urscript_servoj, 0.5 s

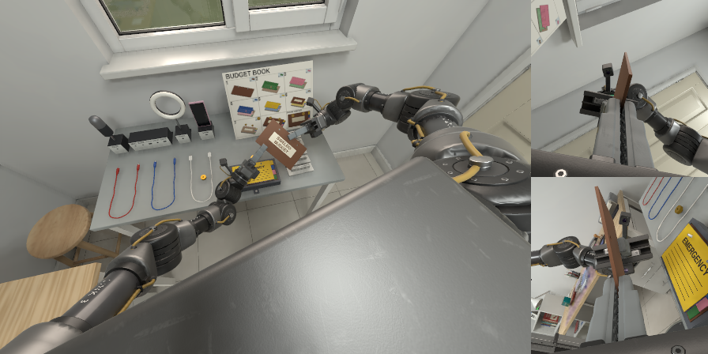R joints 53 57 -73 68 -55 68 -115, 493 -334 209, 0 99 -17, 63 -13 -77, 2. L joints 40 -9 -106 44 55 29 -54, 500 -224 197, 31 -86 41, -63 13 77, 2. Torso joints 769. Base. Camera 110 -31 728, 45 -23 -86, -46 -89 0
servoj([0.9332, 1.0035, -1.2755, 1.1870, -0.9647, 1.1863, -2.0101]) # right
rq_move(251) # right
servoj([0.7018, -0.1653, -1.8456, 0.7627, 0.9582, 0.4989, -0.9407]) # left
rq_move(250) # left
set_torso([0.769])
set_base([0.000, 0.000, 0.0000])

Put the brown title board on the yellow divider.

servoj([0.9292, 1.0051, -1.2712, 1.1910, -0.9637, 1.1840, -2.0087]) # right
rq_move(204) # right
rq_move(254) # left
set_base([0.000, 0.000, 0.0002])
